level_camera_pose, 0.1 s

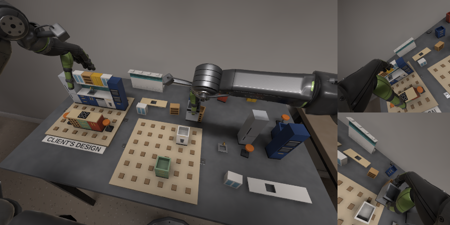R 100 404 407, 0 100 0, 21 0 98, 43, tips 15 17 124, 24 75 125, 6 76 125, -11 43 56, -22 42 51. L -295 283 432, 0 100 -1, -19 -1 -98, 96, tips 15 12 123, 21 -106 124, 4 -106 125, -13 -107 122, -28 -104 102. Base. Head 12 47. Camera 578, 0 73 68, 100 0 0
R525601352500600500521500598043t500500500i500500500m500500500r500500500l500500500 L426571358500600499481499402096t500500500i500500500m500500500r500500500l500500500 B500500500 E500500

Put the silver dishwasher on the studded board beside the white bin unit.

R514599347500600500521500598028t501521496i499490499m501490498l501499500
